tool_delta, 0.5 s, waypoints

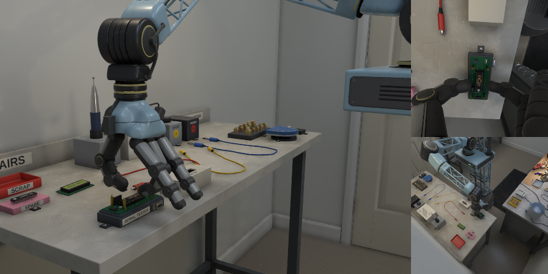R -135 262 744, 0 100 0, 86 0 -51, 30, tips 0 -28 158, 30 121 160, 0 25 160, -30 125 157. Base. Camera 306, 0 21 98, 100 -1 0

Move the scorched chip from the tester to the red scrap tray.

R500499512500500501489t500505500i500503497m500494499r500500500 B500500500
